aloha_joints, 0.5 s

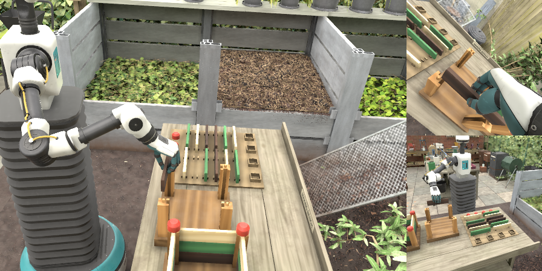R joints 14 62 104 57 -74 13, 478 -484 248, 0 0 -100, 100 0 0, 7, tips 16 35 124, 21 59 126, 4 56 125, -13 53 122, -27 53 110. Torso joints 457. Base. Camera 393 -1543 1045, 16 83 -53, 99 -16 5
[0.239, 1.081, 1.822, 1.000, -1.294, 0.232, 0.08, 0.016, 0.035, 0.124, 0.021, 0.059, 0.126, 0.004, 0.056, 0.125, -0.013, 0.053, 0.122, -0.027, 0.053, 0.110, 0.457, 0.000, 0.000, 0.000]

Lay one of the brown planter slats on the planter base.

[0.211, 1.092, 1.809, 1.012, -1.255, 0.222, 0.00, 0.016, 0.048, 0.120, 0.021, 0.050, 0.123, 0.004, 0.053, 0.123, -0.012, 0.050, 0.121, -0.027, 0.053, 0.110, 0.457, 0.000, 0.000, 0.000]
